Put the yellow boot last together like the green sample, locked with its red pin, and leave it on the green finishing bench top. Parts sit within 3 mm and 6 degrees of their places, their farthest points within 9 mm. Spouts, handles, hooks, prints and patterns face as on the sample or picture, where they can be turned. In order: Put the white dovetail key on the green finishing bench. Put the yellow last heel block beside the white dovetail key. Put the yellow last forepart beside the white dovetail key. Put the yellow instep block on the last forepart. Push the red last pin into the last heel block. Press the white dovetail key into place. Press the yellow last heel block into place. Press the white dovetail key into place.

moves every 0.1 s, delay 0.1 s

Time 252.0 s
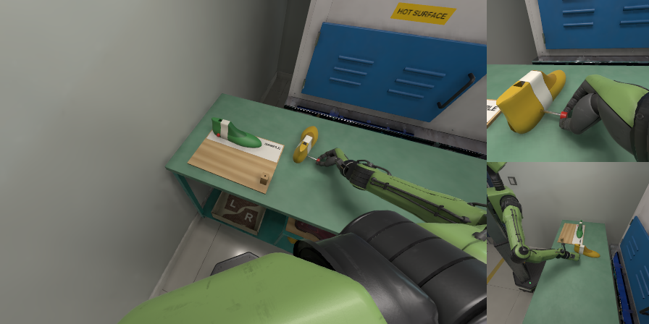C556 R583657360452581535551494586004t515531624i516557626m507544566r490542559e617584263

hold
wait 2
R499500500501499500500
R498500501
R498500501
R498500501501500499500
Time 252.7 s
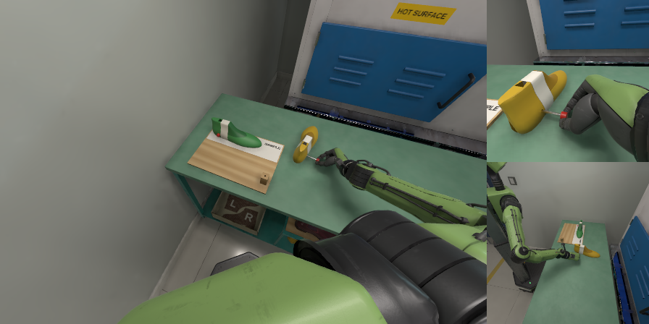C556 R582657360452580535551493586004t515531624i516557626m507544566r490542559e616584263

R498500501
R497500501
hold
R498500501
R498500501501500500500
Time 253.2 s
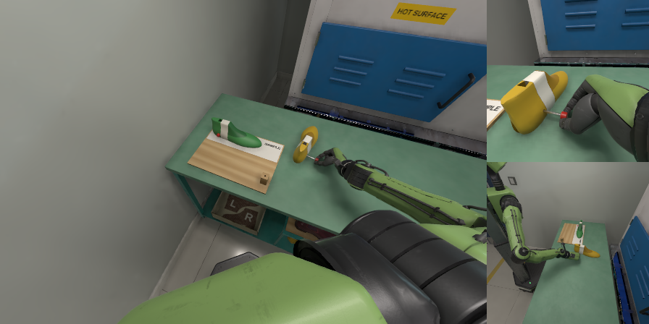C556 R581658361453581536551492586004t515531624i516557626m507544566r490542559e616586263

R498500501
hold
hold
R498499500500501499500
R497499500
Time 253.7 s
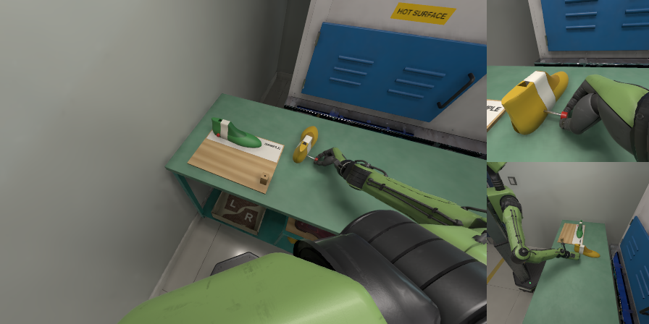C556 R581658361453580536551491586004t515531624i516557626m507544566r490542559e615587262

R497499501
R497500501
R497500501
R498500501501500500500
R498500501
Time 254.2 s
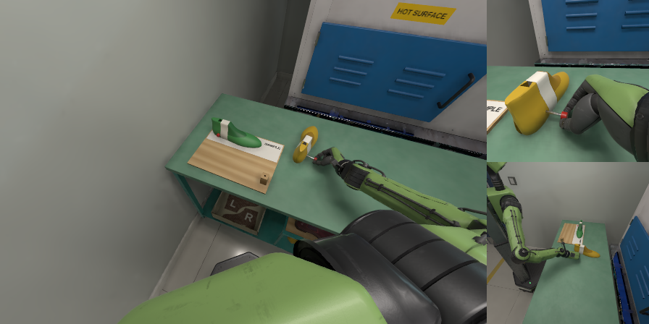C556 R580657362454580537551490585004t515531624i516557626m507544566r490542559e615588262

R498500501
R497500501
R497500501500500499500
hold
hold
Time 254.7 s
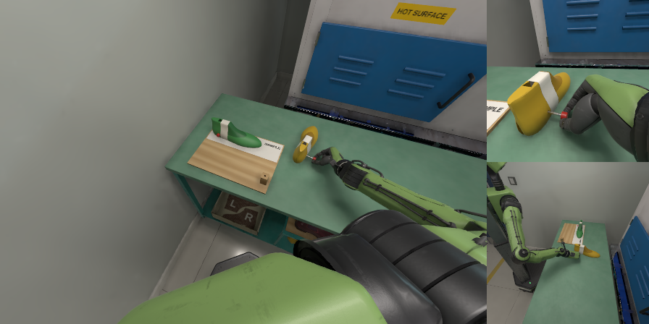C556 R579657362454581538551489585004t515531624i516557626m507544566r490542559e614590261

R499499501500500500500
hold
hold
R499500500
R498500501
R497500502501500500500
